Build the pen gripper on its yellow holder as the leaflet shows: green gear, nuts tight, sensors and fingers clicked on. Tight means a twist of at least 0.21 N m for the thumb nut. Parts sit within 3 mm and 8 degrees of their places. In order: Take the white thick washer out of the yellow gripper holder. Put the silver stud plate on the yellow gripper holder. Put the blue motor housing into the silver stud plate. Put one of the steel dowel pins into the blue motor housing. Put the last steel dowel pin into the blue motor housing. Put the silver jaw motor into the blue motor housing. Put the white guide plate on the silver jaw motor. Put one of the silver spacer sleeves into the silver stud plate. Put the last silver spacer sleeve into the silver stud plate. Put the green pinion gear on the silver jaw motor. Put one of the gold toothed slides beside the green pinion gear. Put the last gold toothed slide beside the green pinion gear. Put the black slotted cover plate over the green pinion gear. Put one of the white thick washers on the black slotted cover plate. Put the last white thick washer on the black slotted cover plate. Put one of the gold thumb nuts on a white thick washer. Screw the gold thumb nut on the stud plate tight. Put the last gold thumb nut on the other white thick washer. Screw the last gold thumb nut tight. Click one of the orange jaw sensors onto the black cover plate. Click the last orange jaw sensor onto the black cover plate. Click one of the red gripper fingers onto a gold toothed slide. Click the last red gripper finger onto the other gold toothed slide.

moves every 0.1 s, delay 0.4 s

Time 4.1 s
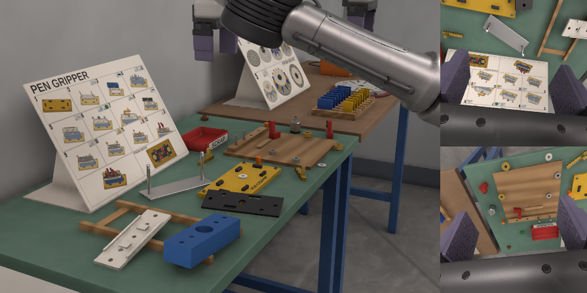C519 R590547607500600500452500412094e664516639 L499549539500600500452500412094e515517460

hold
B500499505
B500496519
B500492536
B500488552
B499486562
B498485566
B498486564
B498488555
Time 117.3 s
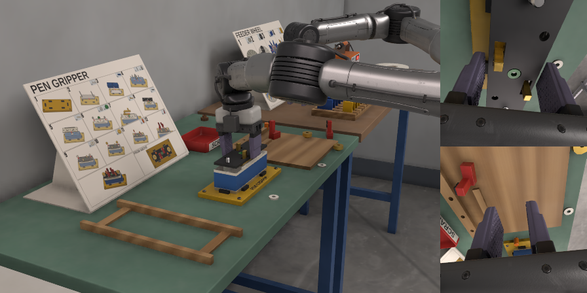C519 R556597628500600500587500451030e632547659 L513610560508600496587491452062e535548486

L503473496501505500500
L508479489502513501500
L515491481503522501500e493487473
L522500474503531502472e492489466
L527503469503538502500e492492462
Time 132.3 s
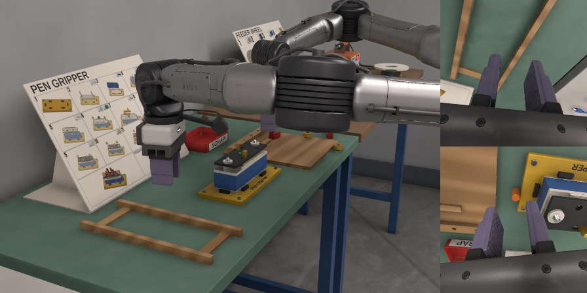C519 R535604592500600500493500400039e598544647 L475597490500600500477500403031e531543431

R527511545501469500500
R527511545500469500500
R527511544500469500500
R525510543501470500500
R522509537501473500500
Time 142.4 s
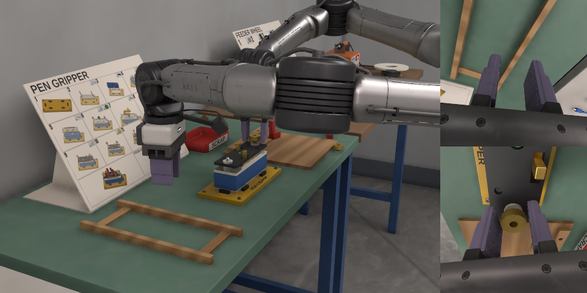C519 R522606576500600501402500519033e578536631 L475597490500600500477500403031e531543431

R500500500500445500500
R500500500499445500500e501504502
R500500500500446500500
R499500500500446500500
R500501500500446500500e500503501
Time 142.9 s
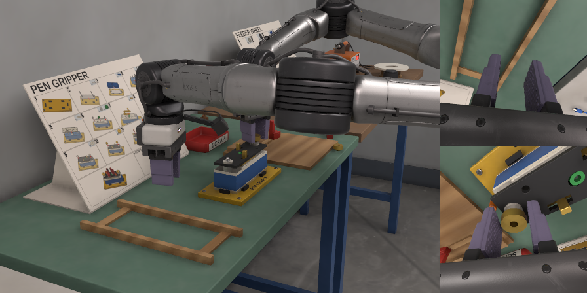C519 R522606576500600501436501423033e578539632 L475597490500600500477500403031e531544431

R500500500500446500500
R500500500500446500500
R500500500500445500500e500502500
R500500500500445500500
R500499500500446500500
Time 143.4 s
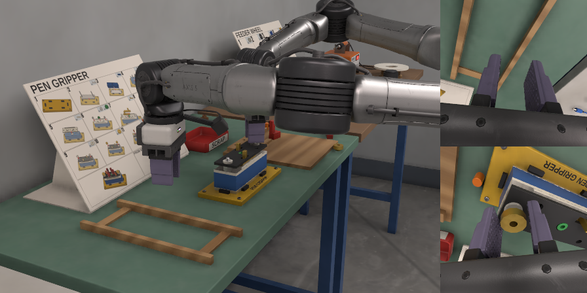C519 R522606576500600500519500402033e578541632 L475597490500600500477500403031e531543431

R500501500500446500500
R500500500500446500500e499500499
R500500500501446500500
R500500500500446500500
R500500500500445500500
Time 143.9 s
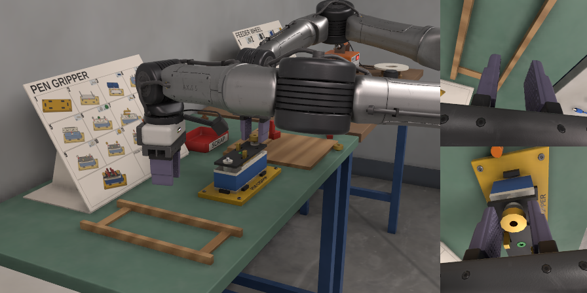C519 R522606576500600500592500461033e579542633 L475597490500600500477500403031e531544430

R500500500500445500500e500503501
R500500500500446500500
R500500500500446500500e500500500
R500501500500446500500
R500500500500447500500
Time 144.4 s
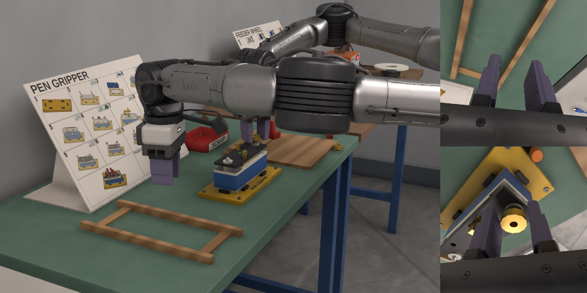C519 R522606576500600500583500555033e579544633 L475597490500600500477500403031e531544431

R500500500500455500500e500501500
R500500500500465500484
R500500500500480500500
R500500500500492500500
hold
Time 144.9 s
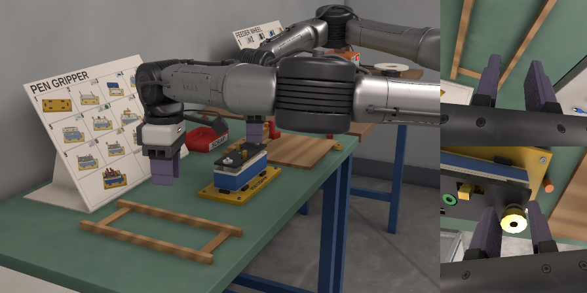C519 R522606576500600500501500600033e578545633 L475597490500600500477500403031e531543431

hold
hold
hold
hold
R500501500500508500500
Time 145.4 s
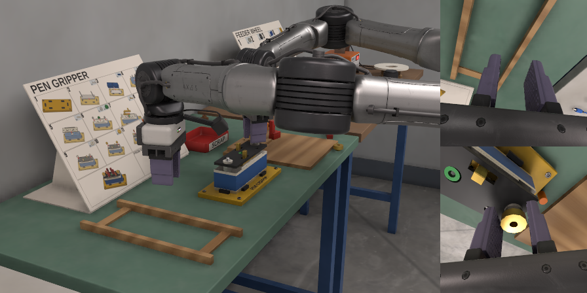C519 R522606576500600500468500595027e579545633 L475597490500600500477500403031e531543431

R500501500500519500500
R500501500500534500500
R500501500500547500500e500498500
R500501500500553500500
R500501500500554500500e500494499
R500501500500555500500
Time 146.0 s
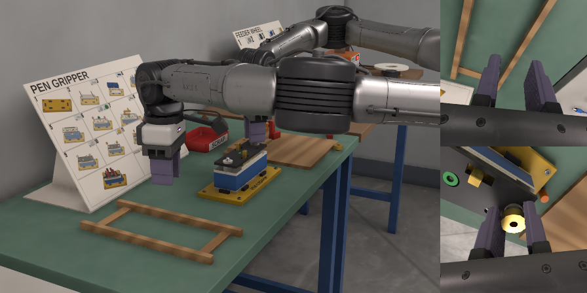C519 R522606576500600500480500598025e579546633 L475597490500600500477500403031e531543431

R500501500500555500500
R500501500500554500500
R500501500500554500500e500495499
R500501500500555500500
R500501500500555500500
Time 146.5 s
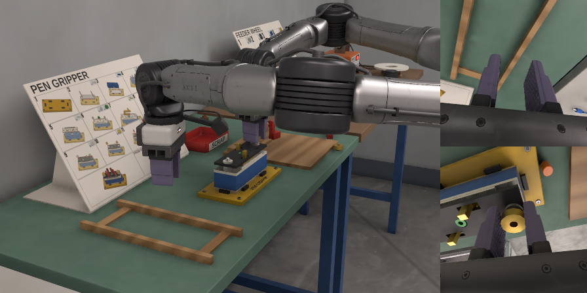C519 R522606576500600500566500576025e578544633 L475597490500600500477500403031e531544431

R500501500500555500500
R500501500501554500500e499495498
R500501500501554500500
R500501500500555500500
R500501500500555500500e500496499
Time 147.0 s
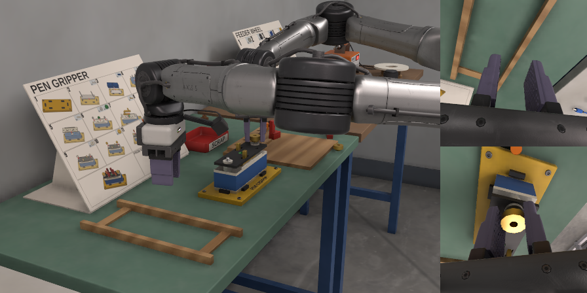C519 R522606576500600500599500487025e578543633 L475597490500600500477500403031e531544431

R500501500501555500500
R500500500500555500500
R500500500500554500500
R500500500501554500500e499495498
R500500500501555500500
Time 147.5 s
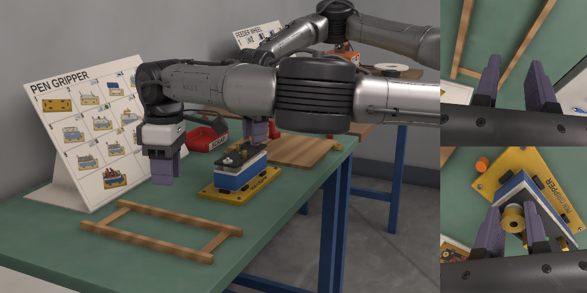C519 R522606576500600500535500406025e578540632 L475597490500600500477500403031e531544431

R500500500500555500500e499495498
R500500500500555500500
R500500500501554500500e499493497
R500500500501554500500
R500500500500555500500
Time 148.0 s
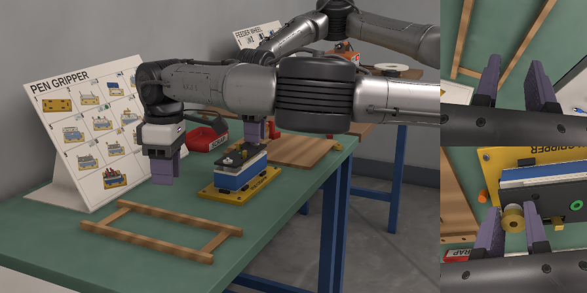C519 R522606576500600500449500414025e578539632 L475597490500600500477500403031e531543431

R500500500500553500500e499493497
R500500500500544500500
R500500500500533500510
R500500500500519500508
hold
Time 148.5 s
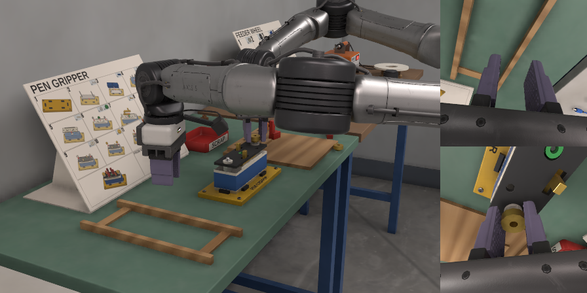C519 R522606576500600500400500505025e578536631 L475597490500600500477500403031e531543431

hold
R500500500500498500500
R500500500500492500500
R500500500500482500500
R500500500500466500500
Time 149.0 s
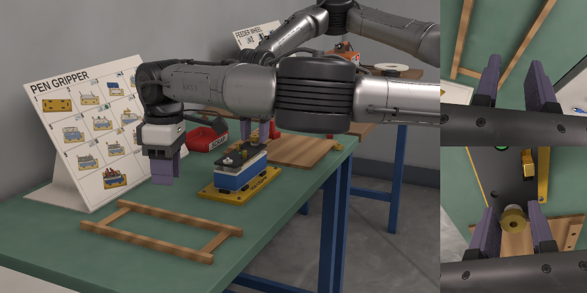C519 R522607576500600500410500544034e578535630 L475597490500600500477500403031e531543431

R500500500500453500500e500503501
R500500500500447500500
R500500500500446500500
R500501500500446500500e500504501
R500500500500446500500
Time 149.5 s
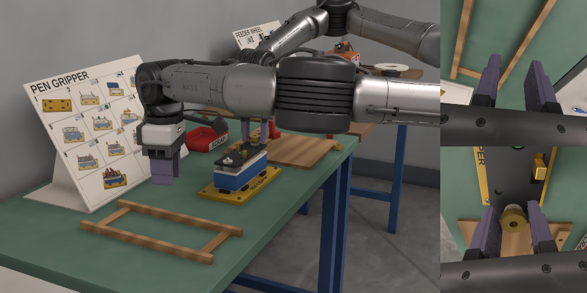C519 R522606576500600500400500510033e578537631 L475597490500600500477500403031e531543431

R500500500500446500500
R500500500500446500500e500504501
R500500500500446500500
R500500500500445500500
R500500500500445500500e500504501
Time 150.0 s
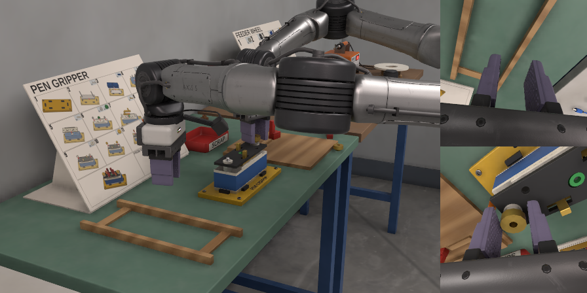C519 R522606576500600500436500423033e578539632 L475597490500600500477500403031e531543431

R500500500500446500500
R500500500501446500500e500501500
R500501500501446500500
R500500500500445500500
R500500500500446500500e500503501
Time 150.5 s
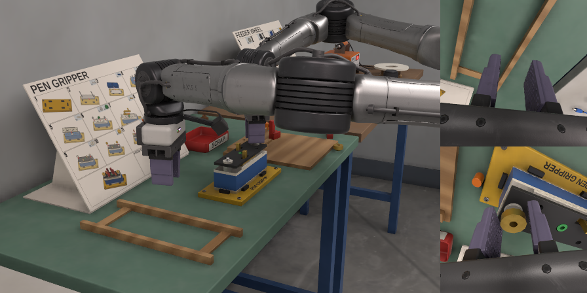C519 R522607576500600500520500402033e578541632 L475597490500600500477500403031e531543431

R500499500500446500500
R500500500500446500500e500501500
R500501500500446499500
R500500500500445500500
R500500500500445500500e500500500
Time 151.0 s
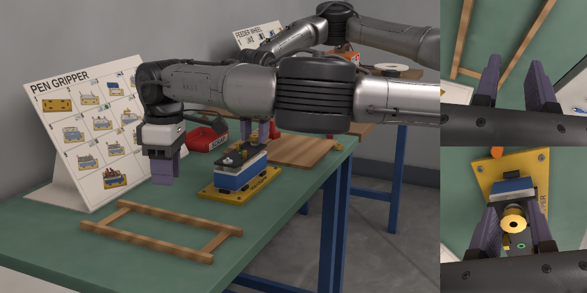C519 R522607576500600500592500462033e578543633 L475597490500600500477500403031e531543431

R500500500500446500500
R500499500500446500500
R500500500500446500500
R500500500500446500500e500500500
R500500500500447500500
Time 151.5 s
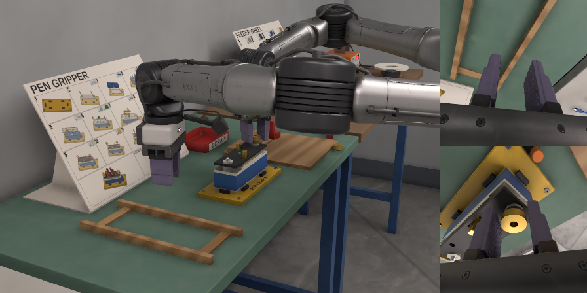C519 R522607576500600500577500564033e578544633 L475597490500600500477500403031e531544430

R500500500500454500500
R500501500500465500484
R500500500500480500500
R500500500500492500500
hold
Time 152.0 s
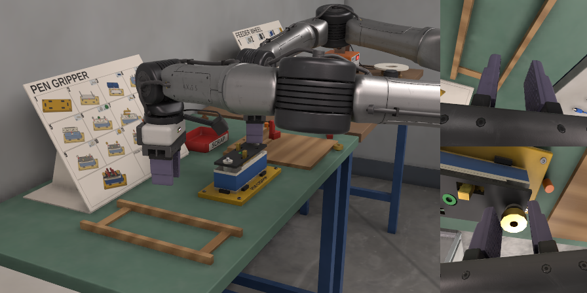C519 R522606576500600500501500600033e578545633 L475597490500600500477500403031e531543431

hold
R500500500
hold
hold
hold
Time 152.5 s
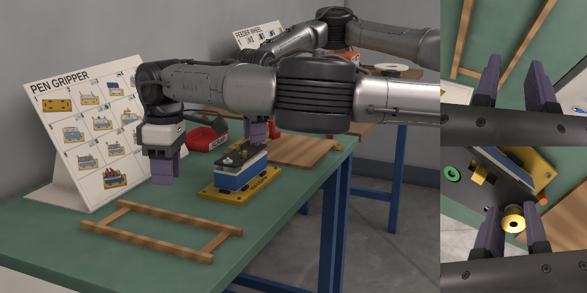C519 R522606576500600500467500594025e579546633 L475597490500600500477500403031e531543431

R500501500500508500500
R500501500500519500500e500498500
R500501500500534500500
R500501500500547500500e500495499
R500501500500553500500
R500501500500555500500
R500501500500555500500
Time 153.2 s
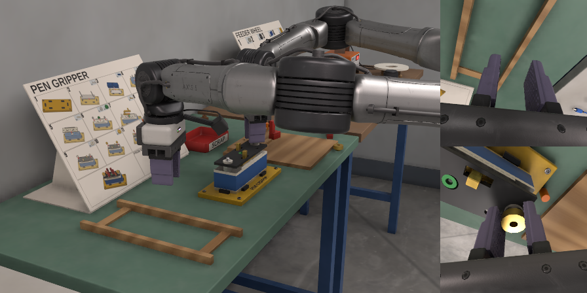C519 R522606576500600500485500599025e579546633 L475597490500600500477500403031e531543431

R500501500500555500500e500498500
R500501500500555500500
R500501500500555500500e499494498
R500501500500554500500
R500501500500554500500
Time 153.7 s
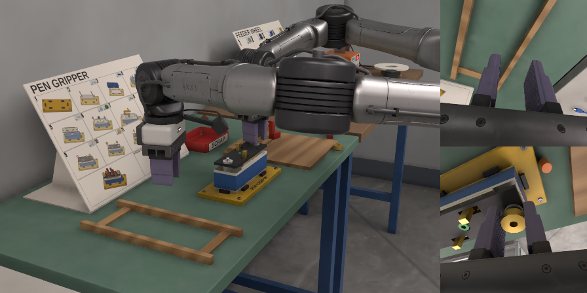C519 R522607576500600500572500569025e579545633 L475597490500600500477500403031e531544430

R500501500500555500500
R500501500500555500500e500495499
R500501500501555500500
R500501500501554500500
R500501500500555500500
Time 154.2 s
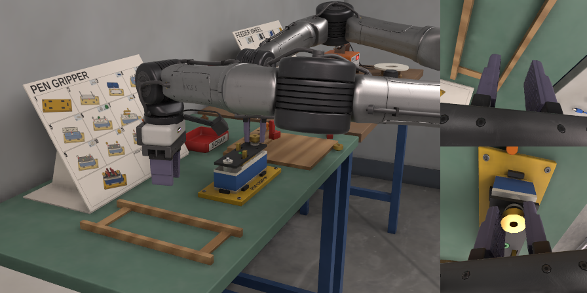C519 R522607576500600500598500478025e578543633 L475597490500600500477500403031e531543431

R500501500500555500500e500496499
R500501500500555500500
R500501500500555500500
R500500500501554500500e499495498
R500500500501554500500
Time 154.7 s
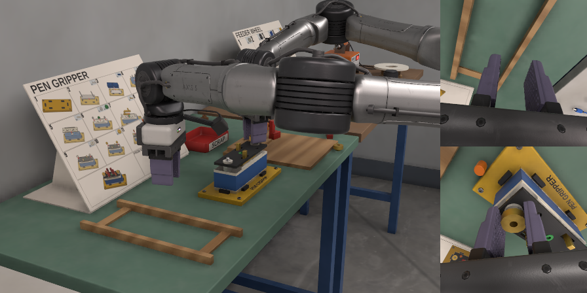C519 R522607576500600500535500406025e578542633 L475597490500600500477500403031e531543431

R500500500500555500500
R500500500500555500500e499496498
R500500500501555500500
R500500500500555500500e499493497
R500500500500555500500
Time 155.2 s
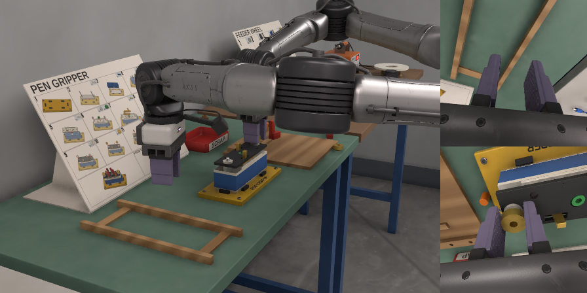C519 R522607576500600500441500419025e578540632 L475597490500600500477500403031e531543431

R500500500500553500500
R500500500500544500500
R500500500500533500510e499496498
R500500500500518500508
hold
